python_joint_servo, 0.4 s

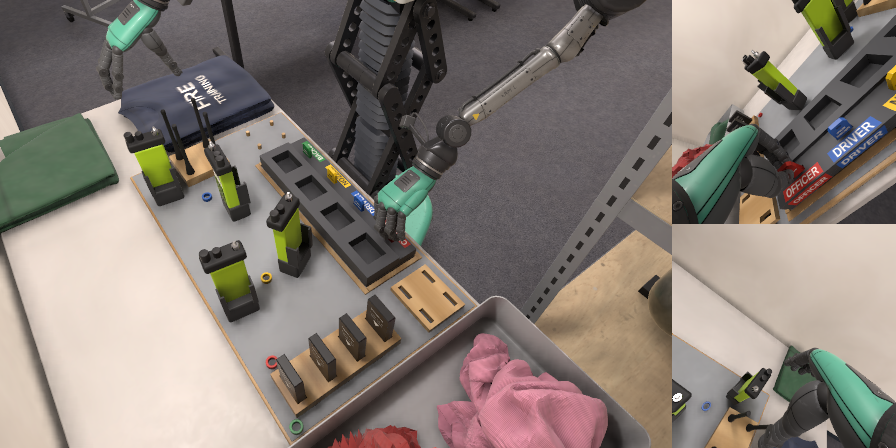R joints 79 16 -91 78 -135 69 -108, 571 21 286, 0 0 -100, 100 0 0, 96, tips 15 -12 123, 21 106 124, 4 106 125, -13 107 122, -28 104 102. L joints -48 55 6 107 9 -20 39, 297 433 72, 11 13 -98, -99 6 -10, 2, tips 15 -39 124, 20 -56 126, 3 -56 125, -13 -50 121, -27 -52 110. Torso joints 455. Base. Camera 698 825 786, -35 -51 -79, -82 57 0
right.servo_j([1.371, 0.272, -1.588, 1.360, -2.356, 1.204, -1.892])
right.gripper.move(0.096)
right.move_thumb(0.015, -0.012, 0.123)
right.move_index(0.021, 0.106, 0.124)
right.move_middle(0.004, 0.106, 0.125)
right.move_ring(-0.013, 0.107, 0.122)
right.move_little(-0.028, 0.104, 0.102)
left.servo_j([-0.835, 0.963, 0.110, 1.865, 0.156, -0.343, 0.682])
left.gripper.move(0.002)
left.move_thumb(0.015, -0.039, 0.124)
left.move_index(0.020, -0.056, 0.126)
left.move_middle(0.003, -0.056, 0.125)
left.move_ring(-0.013, -0.050, 0.121)
left.move_little(-0.027, -0.052, 0.110)
torso.move(0.455)
base.move(0.000, 0.000, 0.000)

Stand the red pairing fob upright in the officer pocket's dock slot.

right.servo_j([1.372, 0.271, -1.589, 1.360, -2.357, 1.205, -1.892])
left.servo_j([-0.819, 0.915, 0.103, 1.837, 0.117, -0.307, 0.669])
left.gripper.move(0.000)
left.move_thumb(0.016, -0.058, 0.117)
left.move_index(0.020, -0.043, 0.121)
left.move_middle(0.004, -0.049, 0.122)
